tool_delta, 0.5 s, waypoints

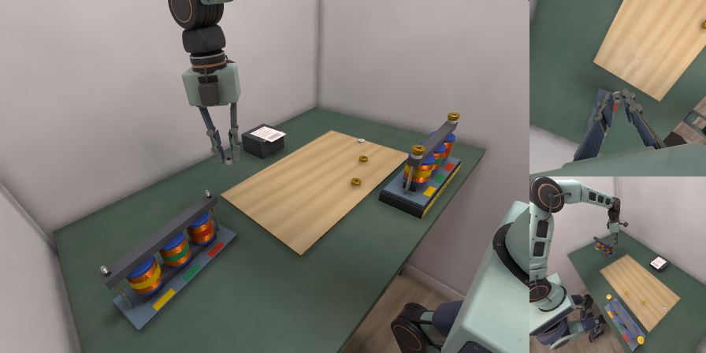R -110 275 499, 0 100 0, 100 0 -3, 21. Base. Camera 1276, -5 57 82, 100 9 0

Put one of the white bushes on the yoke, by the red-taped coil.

R446452496501499494495 B500500500
